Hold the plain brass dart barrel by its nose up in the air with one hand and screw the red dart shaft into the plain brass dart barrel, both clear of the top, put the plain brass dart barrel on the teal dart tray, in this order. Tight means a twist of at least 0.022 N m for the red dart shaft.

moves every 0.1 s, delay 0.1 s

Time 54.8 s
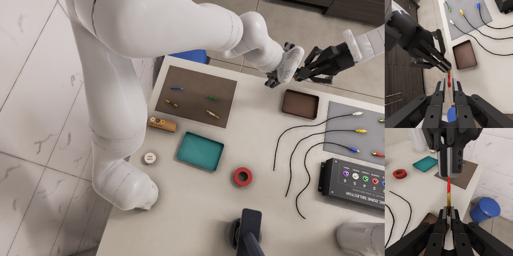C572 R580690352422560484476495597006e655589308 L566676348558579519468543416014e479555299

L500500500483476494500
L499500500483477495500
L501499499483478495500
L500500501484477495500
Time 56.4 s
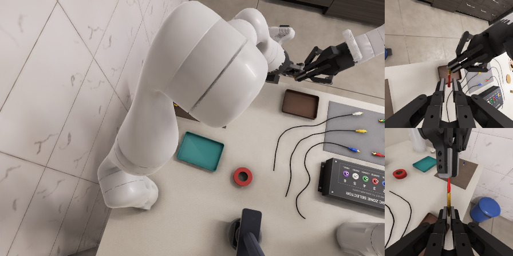C572 R580690352422560484476495597006e655590308 L566676348557580519580449469014e501557280

L501500500485479495500e519507488
L500500500485479495500e519508488
L501500500485480495500e519509488
L500501500490486497500e515507492
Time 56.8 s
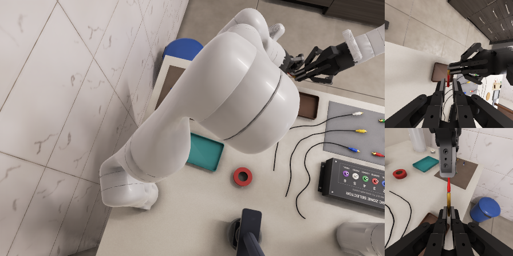C572 R580690352422560484476495597006e655590308 L566676347557580519580440509014e509561274

L501500500496494498500e506503497
hold
hold
L500500500500500500486
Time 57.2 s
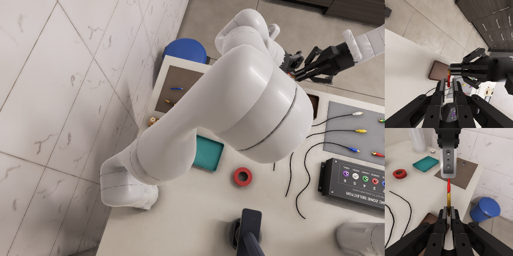C572 R580690352422560484476495597006e655589307 L566676347558579519578439515014e511561273

hold
hold
hold
hold
hold
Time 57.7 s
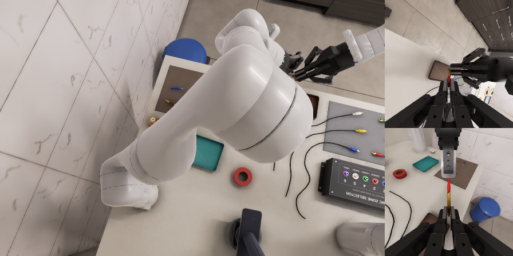C572 R580690352422560484476495597006e655589307 L566676347558579519578439515004e511561273

L500500500500501500500
L500500500505507502500e494497504
L500500500511515504500e486493509
L499500500515520505500e481491512
L499500501515521505500e481492513
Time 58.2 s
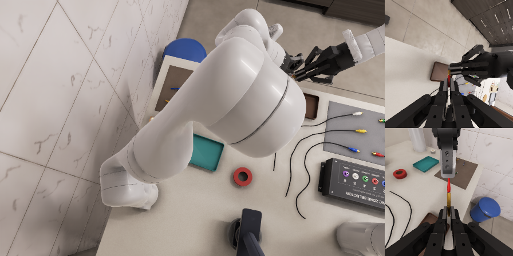C572 R580690352422560484476495597006e655590308 L566676348558579519582443491004e506559277

L499500500515521505500e481493513
L500499500516521505500e481494513
L500499500516522505500e482494512
L500500500515522506500e483496513
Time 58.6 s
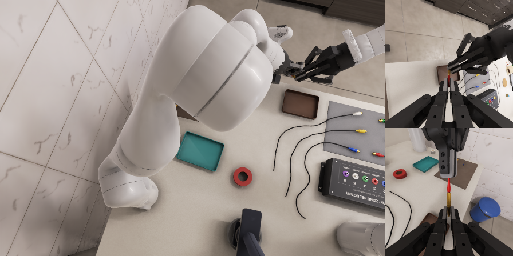C572 R580690352422560484476495597006e655590308 L566676348558579519576456452004e498556283

L500500500516522506500e483496513
L500500500517522505500e483496513
L499500500516523505500e483497514
L499500500516523506500e483498514
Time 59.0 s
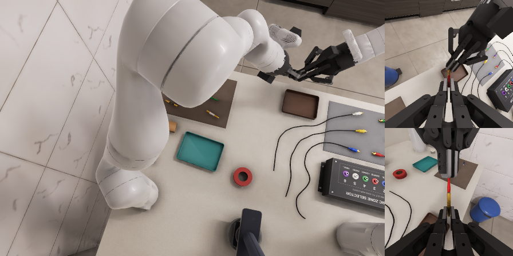C572 R580690352422560484476495597006e655590308 L566676348558579519556478420004e490555289

L500499500517522505500e484498514
L500500500517522505500e484499514
L500500500516523506500e485500514
L500500500516523506500
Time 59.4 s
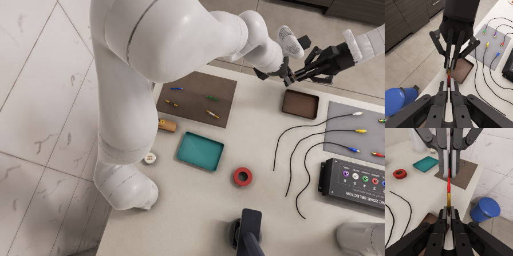C572 R580690352422560484476495597006e655590307 L566676348557580519525505403004e483554295

L500499500516523505500
L500499500516522505500
L500500500517522505500
L500500500517524505500
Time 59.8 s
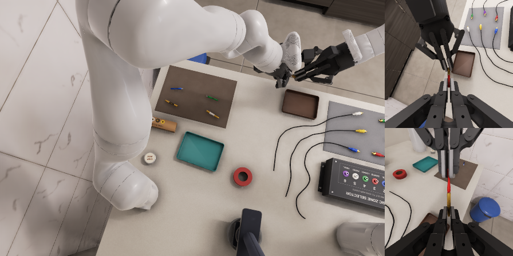C572 R580690352422560484476495597006e655589307 L566676348558580519493528404004e480555297

L500500500517524506500
L500499500518524506500
L500499499519525506500
L500500500519526506500
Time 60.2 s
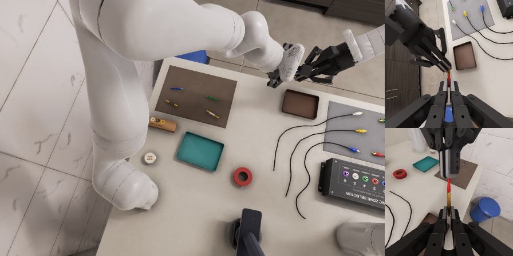C572 R580690352422560484476495597006e655589307 L566676348557580519457550425004e478555300

L500500500519527506500
L500500500519528506500
L500500500520529506500
L500500499521529507500
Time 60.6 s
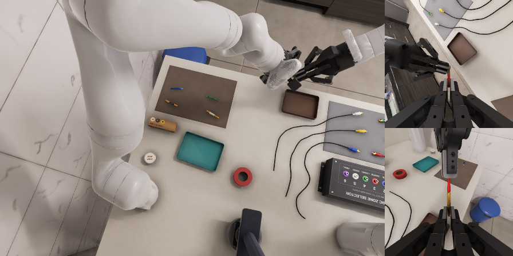C572 R580690352422560484476495597006e655589307 L566676348558580519427560467004e474556304

L500499499522530507500
L500499500523532507500
L500500500524533507500
L500500500524533508500
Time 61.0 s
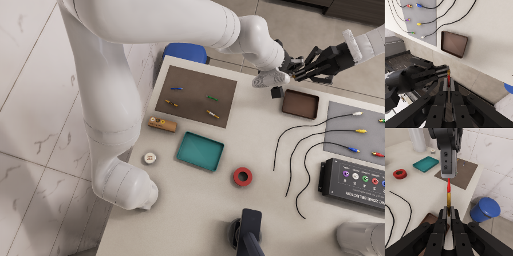C572 R580690352422560484476495597006e655589307 L566676348558579519419553526004e471557307

L499500500525534508500
L499500500525535508500
L500500499525535508500
L500499500525535509500
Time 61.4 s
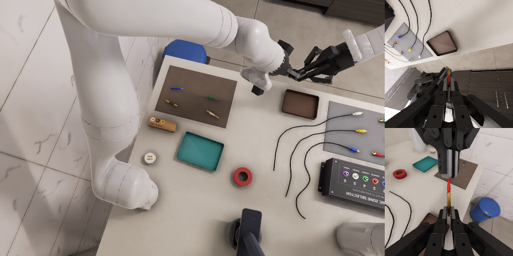C572 R580690352422560484476495597006e655589308 L566676348558579519444522580004e469558310

L500500500526535509500
L500500500526536508500
L499500499526537508500
L499499500526537509500
